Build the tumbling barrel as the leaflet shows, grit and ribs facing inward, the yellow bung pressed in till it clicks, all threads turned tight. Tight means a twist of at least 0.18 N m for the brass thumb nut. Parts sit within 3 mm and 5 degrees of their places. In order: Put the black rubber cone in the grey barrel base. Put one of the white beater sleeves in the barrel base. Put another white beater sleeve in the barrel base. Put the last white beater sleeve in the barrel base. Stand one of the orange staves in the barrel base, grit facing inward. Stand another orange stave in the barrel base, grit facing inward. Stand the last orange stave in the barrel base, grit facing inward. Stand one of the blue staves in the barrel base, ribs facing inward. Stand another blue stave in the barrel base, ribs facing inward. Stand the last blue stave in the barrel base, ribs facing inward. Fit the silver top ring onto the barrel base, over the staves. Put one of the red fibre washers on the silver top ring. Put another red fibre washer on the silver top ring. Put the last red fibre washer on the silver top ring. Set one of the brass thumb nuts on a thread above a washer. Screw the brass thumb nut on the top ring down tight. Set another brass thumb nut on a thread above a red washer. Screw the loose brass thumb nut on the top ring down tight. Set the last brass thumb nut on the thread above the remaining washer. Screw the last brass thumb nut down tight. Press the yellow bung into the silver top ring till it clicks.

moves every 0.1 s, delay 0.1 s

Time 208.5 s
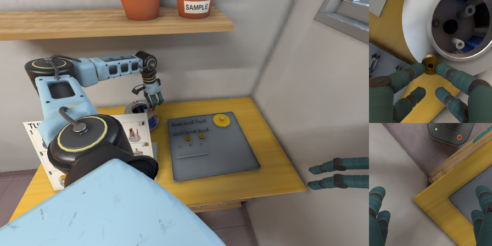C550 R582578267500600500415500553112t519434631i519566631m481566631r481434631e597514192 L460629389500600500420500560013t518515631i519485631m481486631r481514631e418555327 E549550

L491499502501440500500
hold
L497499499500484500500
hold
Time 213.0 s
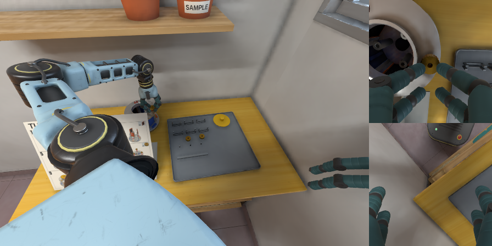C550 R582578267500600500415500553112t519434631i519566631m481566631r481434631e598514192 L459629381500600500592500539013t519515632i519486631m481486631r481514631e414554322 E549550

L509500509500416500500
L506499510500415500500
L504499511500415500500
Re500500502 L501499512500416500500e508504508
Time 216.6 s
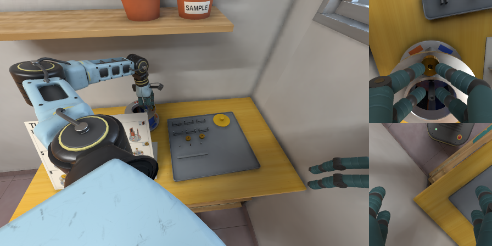C550 R582578267500600500415500553112t519434631i519566631m481566631r481434631e598514193 L452630387501600500485500401013t519514631i519485631m481486631r481514631e414554324 E549550

hold
hold
hold
Lt500499500
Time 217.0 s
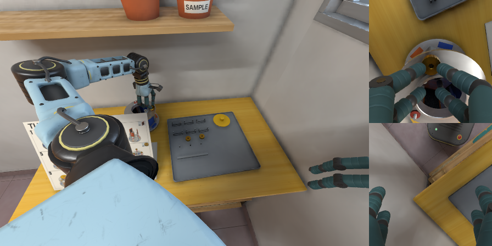C550 R582578267500600500415500553112t519434631i519566631m481566631r481434631e598514192 L452630386500600499476499403014t519516631i519486632m481486631r481514631e415554323 E549550

Li500499500
hold
Li500499499
hold
L501500498
Li500501500
Li500501500
L500499499
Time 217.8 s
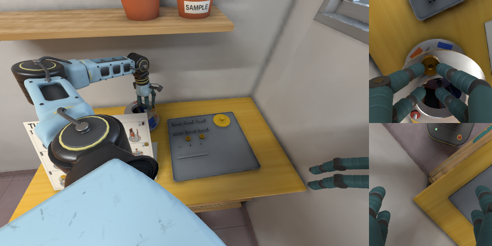C550 R582578267500600500415500553112t519434631i519566631m481566631r481434631e598514192 L453630386500600499475499403013t519515631i519485631m481486631r481514631e415554323 E549550

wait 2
L499499495501476500500e498502497
L498499491501453500500e496502494
L499498488501433500500e494502493
L502498486500425500500e495501494
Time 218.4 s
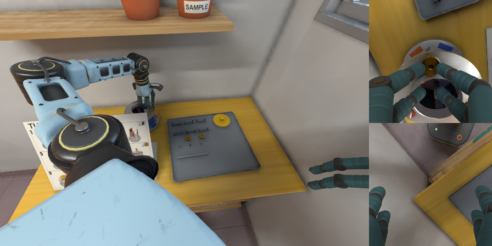C550 R582578267500600500415500553112t519434631i519566631m481566631r481434631e597513192 L452629385500600500501500400013t519515631i519485631m481486631r481514631e413554322 E549550

L505499487500421500500e496501495
L508499488500420500500
L510500490500420500500
L511499492500420500500
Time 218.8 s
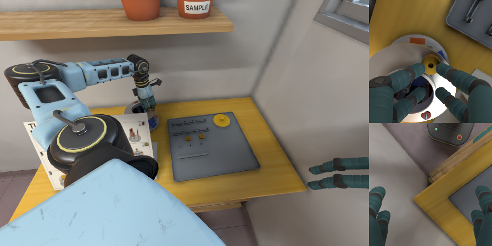C550 R582578267500600500415500553112t519434631i519566631m481566631r481434631e598514192 L454630382500600500574500432013t519515631i519485631m481486631r481514631e412555320 E549550

L512499494500420500500
L513499497500420500500
L513499500500420500500e507502507
L512499503500420500500e508503508
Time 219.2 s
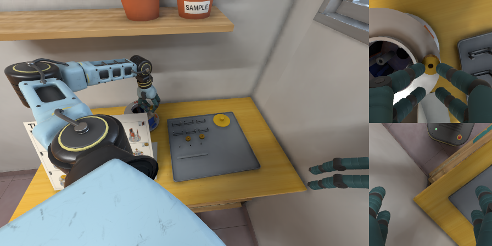C550 R582578267500600500415500553112t519434631i519566631m481566631r481434631e598514192 L458630381500600500600500509013t519515631i519485631m481486631r481514631e413554322 E549550

L511499505500420500500e509503509
L509499507500420500500e509501508
L507499509500420500500e509501509
L505499510500420500500e509501509
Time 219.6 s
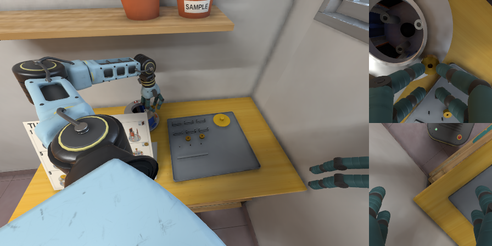C550 R582578267500600500415500553112t519434631i519566631m481566631r481434631e597513192 L461629382500600499560500580013t519515631i519485631m481486631r481514631e416555324 E549550

L502499511500420501500e509501509
L500499511500420501500e509500508
L497499511500420501500e507500506
L495499510500420500500e505500504
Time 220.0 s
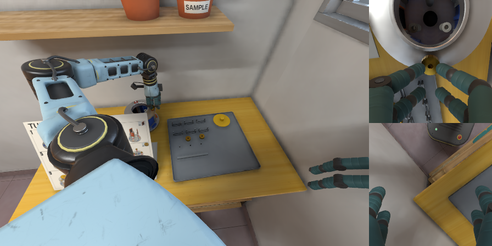C550 R582578267500600500415500553112t519434631i519566631m481566631r481434631e597514192 L462629386500600499480501598013t519515631i519485631m481486631r481514631e418555327 E549550

L492499508501420500500e503501503
L491500507501424500500
L492504504501443500500
L496507501500470500500
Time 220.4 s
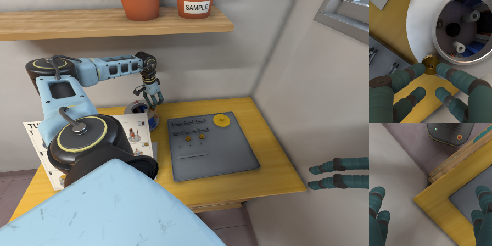C550 R582578267500600500415500553112t519434631i519566631m481566631r481434631e597514192 L459630389500600500415500552013t519515631i519485631m481486631r481514631e419555327 E549550

L502507498500508500500
L506507496500540500500
L508506493500563500500
L508506490500574500500i500498501
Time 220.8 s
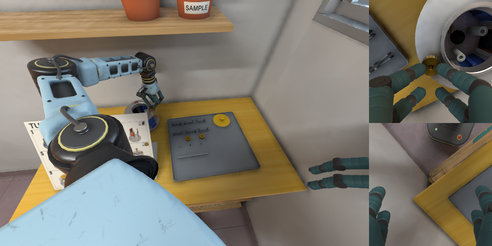C550 R582578267500600500415500553112t519434631i519566631m481566631r481434631e597514193 L460630390500600500417500556012t519515631i519487630m481486631r481514631e419555328 E549550

L506506488500578500500
L504506487500580499500
Re500500501 L501506486500580499500t500499500e493502493
L499505486500581499500i500497502
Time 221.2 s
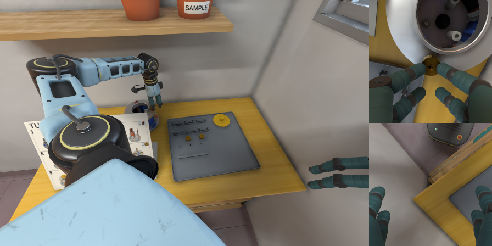C550 R582578267500600500415500553112t519434631i519566631m481566631r481434631e597514193 L462630387499600500482500598013t519515631i519487630m481486631r481514631e418555327 E549550

L496505486500581499500
L494505487499581499500t499499500
L491505489499580499500
L490505490499580499500i500497502
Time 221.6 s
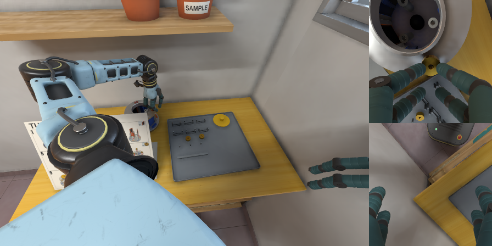C550 R582578267500600500415500553112t519434631i519566631m481566631r481434631e597514193 L461631383499600500561500580013t519515631i519486630m481486631r481514631e415555325 E549550

L488505493499580499500t499499500e493500492
L487505495499581499500e494501492
L486505498499581500500t500499500e496502494
L486505501499581500500e497502496
